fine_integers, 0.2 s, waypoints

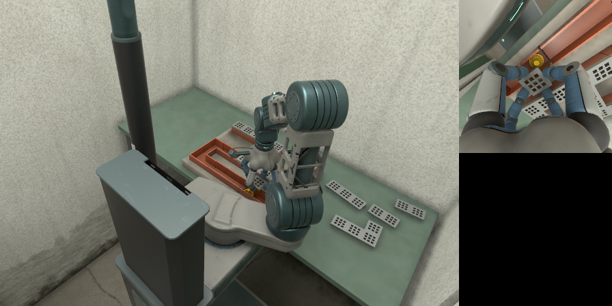R 281 44 95, 1 -1 -100, 99 10 1, 43, tips 0 -32 157, 31 0 157, 0 31 157, -31 0 157. Base. Camera -361 -329 857, 59 47 -66, 66 -75 6
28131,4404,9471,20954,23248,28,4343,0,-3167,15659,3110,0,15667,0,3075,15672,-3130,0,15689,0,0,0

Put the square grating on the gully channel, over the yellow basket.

26427,6016,8866,20191,24077,23,2853,0,-2307,15418,1668,0,15134,0,1633,15140,-1677,0,15144,-1,0,-3
